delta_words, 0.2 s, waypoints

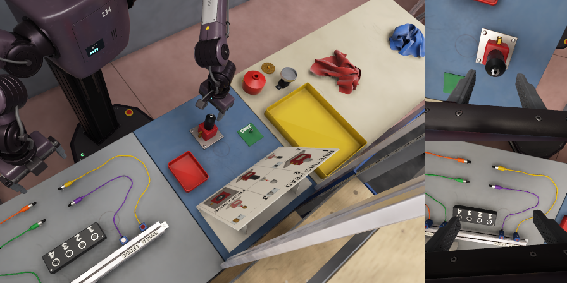R -330 761 256, 0 100 0, 60 0 80, 110. L 118 882 540, 0 100 0, -73 0 68, 60. Base. Camera 1061, 12 90 43, 99 -13 0

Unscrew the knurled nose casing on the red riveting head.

R right 0 tipaway 0 L down 9 near 1 cw 11 close 9 B500500500
